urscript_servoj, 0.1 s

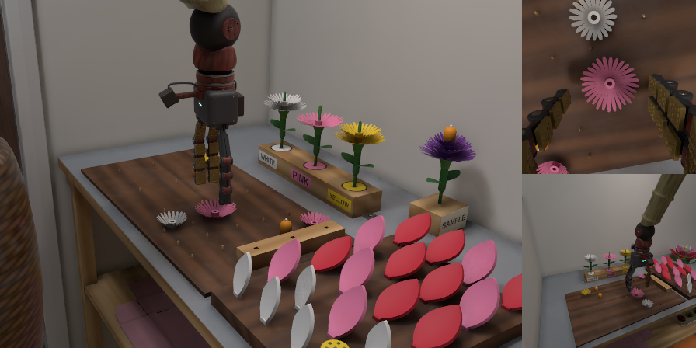R joints 10 24 38 94 0 24 22, 542 -85 70, 0 0 -100, 51 86 0, 89. Torso joints 267. Camera -208 -734 489, 75 55 -37, 60 -80 3
servoj([0.1658, 0.4153, 0.6693, 1.6353, -0.0030, 0.4177, 0.3768])
rq_move(84)
set_torso([0.267])

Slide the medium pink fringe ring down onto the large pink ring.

servoj([0.1647, 0.4367, 0.6768, 1.6234, -0.0034, 0.4011, 0.3785])
